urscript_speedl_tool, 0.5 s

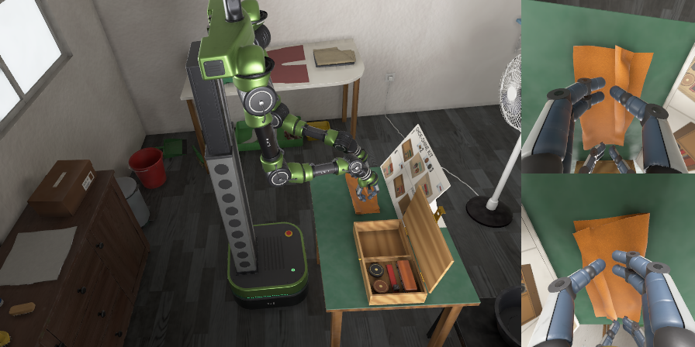R 358 1320 1209, 5 100 0, -100 5 1, 8, tips 0 -12 145, 12 14 146, -12 13 146. L 346 1319 1370, 5 100 0, 100 -5 -1, 6, tips 0 11 143, 12 -12 145, -12 -12 145. Base. Camera 2151, -8 67 73, 99 11 0

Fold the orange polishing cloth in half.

speedl(in_tool([0.000, 0.008, 0.023, 0.03, 0.00, 0.00]), a=5) # right
rq_move(227) # right
set_thumb([0.000, -0.007, 0.003]) # right
set_index([0.000, 0.001, 0.002]) # right
set_middle([0.000, 0.005, 0.002]) # right
speedl(in_tool([0.000, -0.020, 0.023, -0.01, 0.00, 0.00]), a=5) # left
rq_move(229) # left
set_thumb([0.000, 0.008, 0.004]) # left
set_index([0.000, -0.005, 0.003]) # left
set_middle([0.000, -0.006, 0.003]) # left
set_base([0.000, 0.000, 0.000])
